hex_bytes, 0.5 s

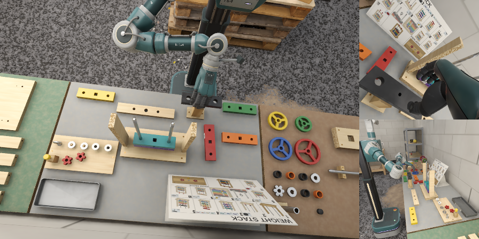R 162 715 361, -15 99 -3, -7 -4 -100, 58, tips 15 10 124, 21 83 125, 4 84 126, -13 84 122, -28 86 109. Base. Camera 933, 10 93 34, 99 -10 0

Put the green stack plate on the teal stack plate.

D966297E68227FA7E6672800800800800800800800800800800800800800800800800800800
